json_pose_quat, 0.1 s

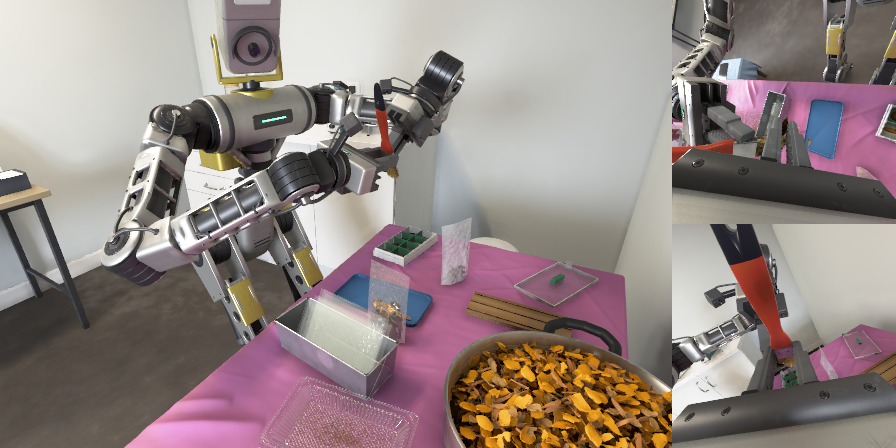R 451 -29 332, 6 100 -7, 96 -7 -25, 25. L 417 9 307, -24 -60 -76, -10 79 -60, 8. Base. Camera 845 -591 520, -62 66 -42, 74 67 -4
{"right": {"position": [0.451, -0.029, 0.332], "rotation": [0.528, -0.591, -0.430, -0.433], "gripper": 0.025}, "left": {"position": [0.417, 0.009, 0.307], "rotation": [0.132, 0.006, -0.938, 0.321], "gripper": 0.008}, "base": [0.000, 0.000, 0.000]}

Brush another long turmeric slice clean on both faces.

{"right": {"position": [0.458, -0.033, 0.348], "gripper": 0.015}, "left": {"position": [0.417, 0.010, 0.307]}}
